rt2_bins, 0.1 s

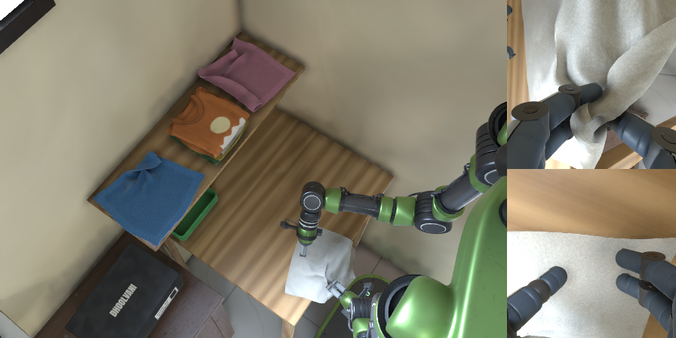R 416 2 844, 3 0 -100, 43 -90 2, 40, tips 0 -29 145, 12 28 146, -12 28 146. L 260 68 811, 72 -25 -65, -67 0 -74, 0, tips 0 8 144, 12 0 146, -12 -3 146. Base. Camera 187 497 2493, 29 -34 -90, -81 -58 -4

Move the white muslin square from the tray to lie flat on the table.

0 128 128 128 128 128 128 174 128 128 128 128 128 128 128 128 128 128 128 128 128 128 128 255 128 128 128 128 128 128 128 128 128 128 128 128
